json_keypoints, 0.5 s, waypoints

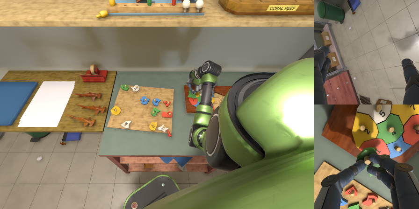R 477 -552 100, -2 -1 -100, -99 -15 2, 3, tips 0 -10 145, 12 13 147, -12 7 146. L 188 525 3, 59 14 -80, -72 -36 -60, 126, tips 0 75 145, 12 -74 147, -12 -74 147. Base. Head -32 56. Camera 92 -38 819, 47 -30 -83, -53 -85 0
{"right": {"points": [479.4, -550.3, 220.0, 488.4, -549.8, 99.8, 465.6, -553.2, 100.3], "thumb": [0.0, -10.1, 145.5], "index": [11.5, 13.0, 147.3], "middle": [-11.5, 7.1, 145.9]}, "left": {"points": [117.4, 509.0, 97.9, 135.7, 499.4, -41.0, 240.9, 551.5, 46.1], "thumb": [0.0, 75.2, 145.4], "index": [11.5, -74.1, 146.5], "middle": [-11.5, -74.1, 146.5]}, "base": [0.0, 0.0, 0.000], "head": [-0.557, 0.977]}

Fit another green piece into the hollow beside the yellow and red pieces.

{"right": {"points": [358.1, -647.2, 208.0, 361.7, -646.0, 87.6, 343.2, -653.7, 88.7], "thumb": [0.0, -7.5, 143.9], "index": [11.5, 9.0, 146.1], "middle": [-11.5, 6.5, 145.6]}, "left": {"points": [117.7, 509.0, 98.0, 135.9, 499.3, -41.0, 241.1, 551.4, 45.9]}, "base": [0.1, 0.1, 0.000]}
